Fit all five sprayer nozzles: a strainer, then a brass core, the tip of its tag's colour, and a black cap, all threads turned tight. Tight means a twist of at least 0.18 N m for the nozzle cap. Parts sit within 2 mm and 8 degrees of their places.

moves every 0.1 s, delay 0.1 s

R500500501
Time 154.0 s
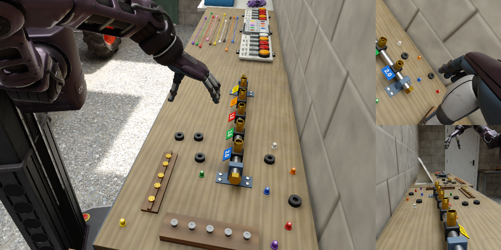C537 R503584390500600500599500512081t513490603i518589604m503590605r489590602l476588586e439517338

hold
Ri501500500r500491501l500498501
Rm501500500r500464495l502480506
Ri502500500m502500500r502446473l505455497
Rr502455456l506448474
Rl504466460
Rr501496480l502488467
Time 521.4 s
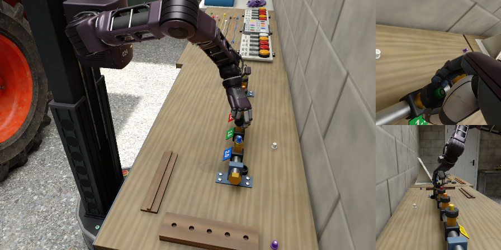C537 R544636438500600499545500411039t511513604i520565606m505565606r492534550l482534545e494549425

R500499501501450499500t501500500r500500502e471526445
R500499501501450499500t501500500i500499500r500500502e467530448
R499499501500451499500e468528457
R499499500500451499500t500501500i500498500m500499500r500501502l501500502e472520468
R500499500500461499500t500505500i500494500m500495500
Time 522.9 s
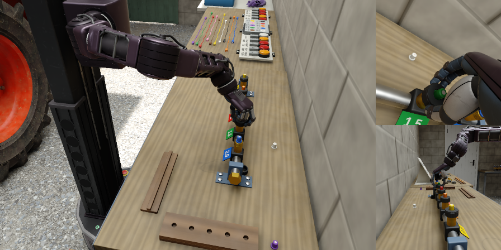C537 R545636439500600500583501445027t509520604i521558605m506561605r492534553l482533548e484565404

Rt508509499i499495499r500500498l500500498
Rt508510499r500500498l500500498
R499499501500502500500t506514497i498492498m500494498r500500498
R499499502500506500500t506522494i497487497m500490497r500500498l500501498e505494507
R499500502500511500500t506524492i497486496m500489496e509489513
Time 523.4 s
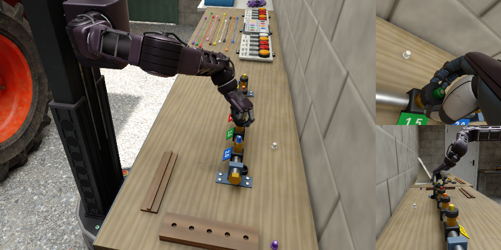C537 R544636438500600500580500440027t511519604i521559605m505559604r492534550l483533545e485565405

R499500501500516500500t507526492i497484496m500487496r499501498e511485517
R499499501500521500500l500501499e514485523
R499499501499523500500t510525491e514485525
R499500501499523500500t511526491m499486495r500501499l500501499e514485528
R498500501500522500500e512489525
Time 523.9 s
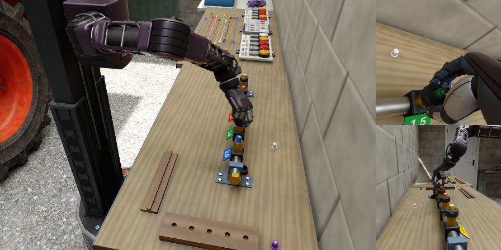C537 R545636439500600500560500420026t507520604i521558606m506559605r491534548l482534544e491558413

R498499501500520500500t513526491r500501499e509491521
R498499501500513500500
Rt515526491r500501499
hold
Rt516526490i496485495
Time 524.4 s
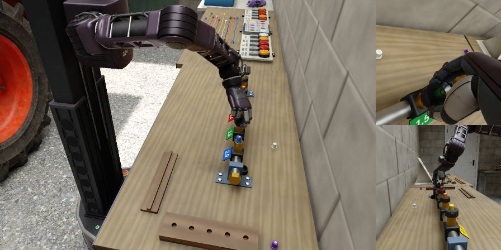C537 R545636439500600500538500408025t507521604i522557606m506559605r492536547l482535543e494554421

Rt513526491
Rt506513497i498493498m499493498
Rt498500500i501500500m501500500
Rt498498500i500502500m500502500
Rt499496500i500504500m500504500
Rt501491500i499510500m500509500r500499502l500500501
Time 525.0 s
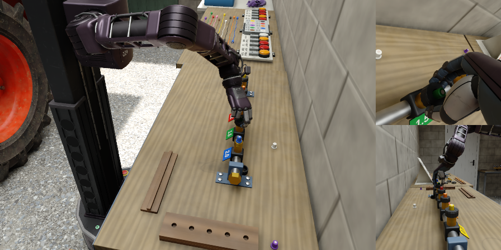C537 R544636438500600500538500407029t508518604i523559606m506561605r492536547l482535543e494554421

Rt503492500i499509499m500507500r500499503l500499503
R500499501t503495500i498506499m500502500r500498506l501498504
Rt503499500i498501500r500500504l500499504
Rt502501500i499499500m499498500r500500502
Rt501500500i499500500m499501500r500500502l500500502
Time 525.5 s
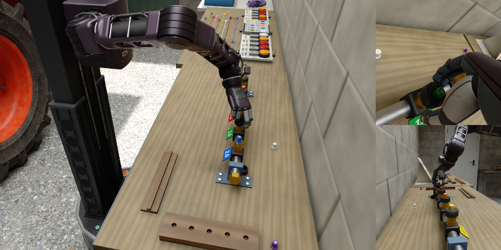C537 R544636438500600500538500407045t511511604i520568605m506567605r492534552l482533547e494554421

R499496501500497500500
R499493501501493498500i500501500
R499490501502488497500r500500502l500500501
R499489501502484496500
R498487500503482495500l500500501
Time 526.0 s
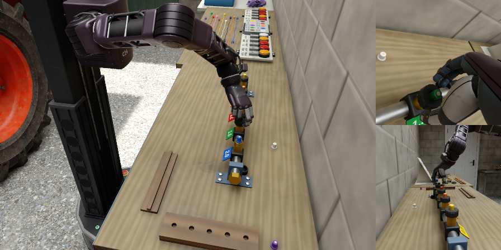C537 R544633438503600502548500412045t512511604i520568605m505568605r492534554l482533549e492553419

R498485500503481495500
R497486499504481496500e480497473
R495487498504481496500e477505468
R492489496504481496500e473508465
R489490494504480496500e470511465
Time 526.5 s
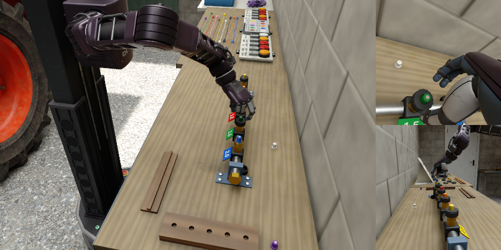C537 R543627438508599510574500433045t512511604i520568605m505568605r492534555l482533550e483550407

R486490493505481497500e466513465
R483491491505481497500e462516465
R482492490505481497500e460516468
R481493489505481498500e460514472
R480494489506481499500e460508477
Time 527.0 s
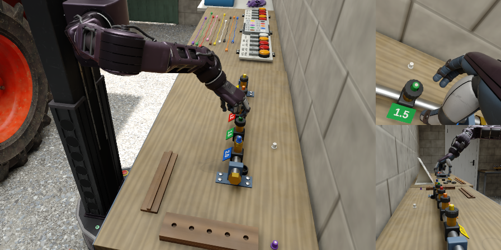C537 R536622433509597520592500461045t512511604i520568605m505568605r492534555l482533550e466557390

R480495489506481499500e462509481
R480496489506480499500e463511484
R481496488505480499500e466511487
R481497488506480499500e468514489
R481498489506481500500
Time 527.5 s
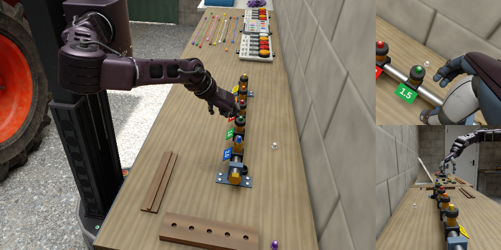C537 R526620428502595532600500493045t512511604i520568605m505568605r492534555l482533550e447562381

R481499488505481501500
R481499489505481501500
R481499489505480501500
R481500490505480501500
R482500490505480502500
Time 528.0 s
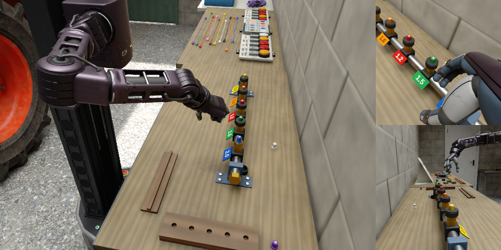C537 R516620422489591539597500525045t512511604i520568605m505568605r492534555l482533550e437567379

R483501491506480502500
R485501492506480503500
R486502493505480503500
R489502495504480503500
R491503496504480503500
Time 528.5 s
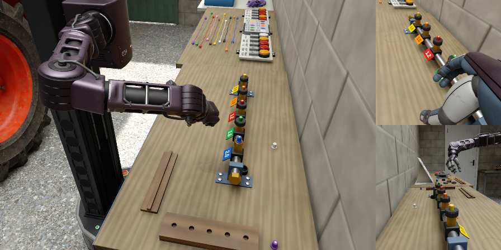C537 R507620417472587541583500556045t512511604i520568605m505568605r492534555l482533550e437569379

R493502497504482503500
R495502498503486503500
R496501499502491502500
hold
R499500501500499501500
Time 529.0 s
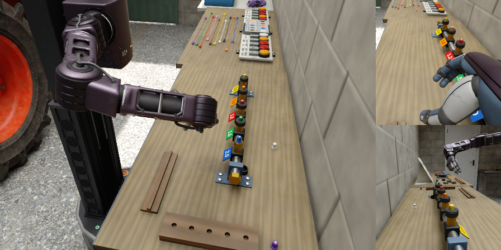C537 R504621415459583538567499574045t512511604i520568605m505568605r492534555l482533550e444570380

hold
R500500501
B500499501
B501494507
B502485518
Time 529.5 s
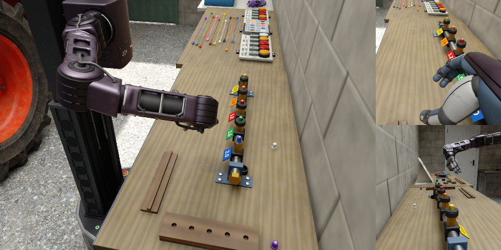C537 R504621415458583538567500575045t512511604i520568605m505568605r492534555l482533550e445570380

B504474531
B505465542
B507456552
B509450560
B510445566
